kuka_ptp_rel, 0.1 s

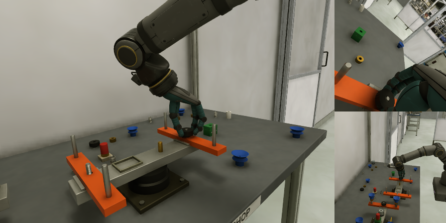R joints -43 42 -25 74 -10 93 134, 470 116 93, 0 0 -100, -38 -93 0, 21, tips 4 23 103, 19 56 105, 3 57 105. Torso joints 519. Base. Camera 159 423 247, 76 -61 -23, -64 -77 -6

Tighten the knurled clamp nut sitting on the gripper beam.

PTP_REL {A1 -0.35, A2 -0.91, A3 0.16, A4 1.31, A5 -0.85, A6 -1.41, A7 -1.29}
GRIP(6.4)
SET_thumb({thumb_x -7.0, thumb_y -8.8, thumb_z 3.8})
SET_index({index_x 0.5, index_y 5.5, index_z 2.2})
SET_middle({middle_x -0.1, middle_y 3.4, middle_z 2.1})
